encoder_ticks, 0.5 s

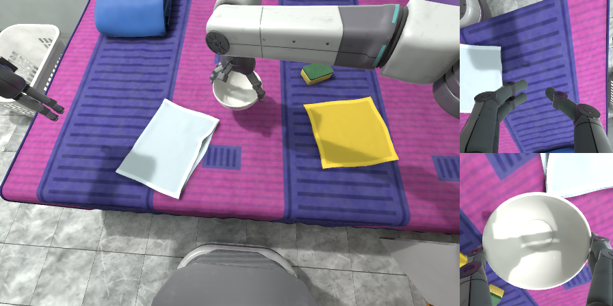R joints 118 10 -102 81 92 -77 6, 722 26 111, 0 0 -100, 43 90 0, 126, tips 0 -81 141, 12 82 141, -12 81 142. L joints 131 89 -104 99 -90 89 82, 571 500 193, 0 0 -100, 32 95 0, 28, tips 0 23 145, 12 -22 146, -12 -22 146. Torso joints 26. Camera 332 9 599, 34 5 -94, 6 -100 -3
3388,2162,883,2966,3089,1168,2115,126,0,-81,141,12,82,141,-12,81,142,3542,3056,865,3174,1022,3057,2980,28,0,23,145,12,-22,146,-12,-22,146,26

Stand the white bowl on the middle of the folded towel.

3383,2038,889,2982,3080,1163,2256,126,0,-56,149,12,60,149,-12,61,149,3541,3055,864,3174,1022,3056,2981,28,0,24,145,12,-22,146,-12,-23,146,27
